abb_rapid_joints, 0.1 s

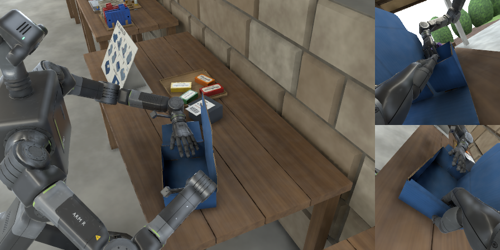R joints 48 43 -55 93 88 -67 -51, 449 -149 37, 0 1 -100, 9 100 1, 3, tips 15 39 122, 18 57 124, 5 57 124, -12 58 120, -28 57 109. L joints 40 37 -49 72 122 -67 -82, 446 113 18, -12 -52 -84, -10 85 -51, 28, tips 56 -103 74, 26 -140 101, 4 -153 102, -18 -145 97, -40 -125 83. Torso joints 294. Base. Camera 322 -920 973, 13 78 -61, 98 -20 -6
T_ROB_R: MoveAbsJ [48.1,42.8,-55.1,92.5,87.6,-67.1,-50.9], vmax, fine, tool0;
T_ROB_R: g_MoveTo 3.2;
T_ROB_R: Set_thumb [14.7,38.9,122.1];
T_ROB_R: Set_index [18.0,56.9,124.1];
T_ROB_R: Set_middle [4.5,57.3,123.7];
T_ROB_R: Set_ring [-11.9,58.1,120.5];
T_ROB_R: Set_little [-28.0,57.2,109.2];
T_ROB_L: MoveAbsJ [39.8,37.0,-49.4,72.2,122.2,-67.0,-81.9], vmax, fine, tool0;
T_ROB_L: g_MoveTo 28.3;
T_ROB_L: Set_thumb [55.9,-103.5,74.4];
T_ROB_L: Set_index [26.3,-140.5,100.8];
T_ROB_L: Set_middle [4.3,-153.2,101.8];
T_ROB_L: Set_ring [-17.9,-144.7,97.1];
T_ROB_L: Set_little [-40.2,-124.6,83.4];
Set_torso [294.3];
Set_base [0.0,0.0,0.0];

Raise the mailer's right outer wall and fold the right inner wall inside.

T_ROB_R: MoveAbsJ [47.8,42.5,-55.3,91.9,87.2,-66.7,-51.1], vmax, fine, tool0;
T_ROB_R: g_MoveTo 0.0;
T_ROB_R: Set_thumb [14.7,39.8,121.6];
T_ROB_R: Set_index [18.0,56.4,124.1];
T_ROB_L: MoveAbsJ [39.8,36.7,-49.9,71.3,122.0,-67.4,-81.3], vmax, fine, tool0;
T_ROB_L: g_MoveTo 29.0;
T_ROB_L: Set_thumb [57.0,-102.9,74.6];
T_ROB_L: Set_index [27.1,-142.9,97.2];
T_ROB_L: Set_middle [3.9,-153.9,102.3];
T_ROB_L: Set_ring [-18.0,-144.8,97.0];
T_ROB_L: Set_little [-40.2,-118.6,89.3];
Set_base [0.0,0.1,0.0];
